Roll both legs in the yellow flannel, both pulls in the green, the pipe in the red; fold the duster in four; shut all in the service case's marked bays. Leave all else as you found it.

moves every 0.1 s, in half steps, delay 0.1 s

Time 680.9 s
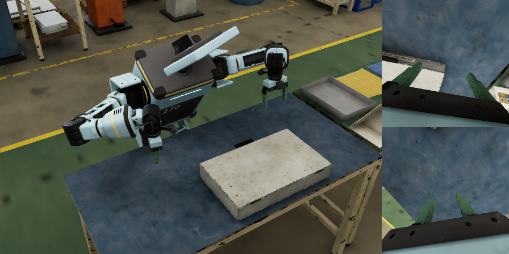C537 R461775556500600500530500405051e386740558 L601771652509598485585500552110e610742730

hold
L500500500
hold
hold
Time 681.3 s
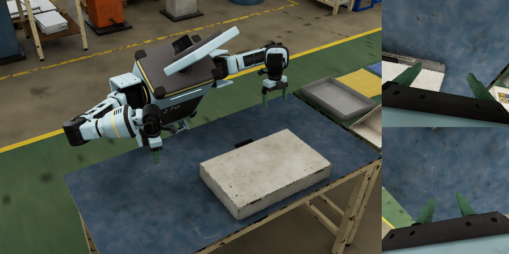C537 R461775556500600500530500405051e386740558 L601771651509598485585500552110e610742730

hold
hold
hold
hold
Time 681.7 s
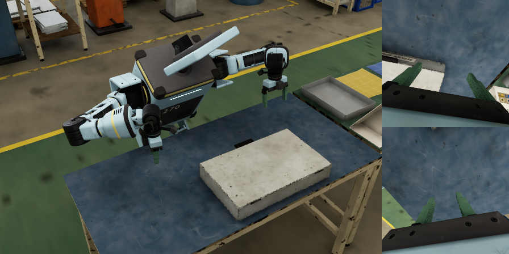C537 R461775556500600500530500405051e386740558 L601771651509598485585500552110e610742730

done
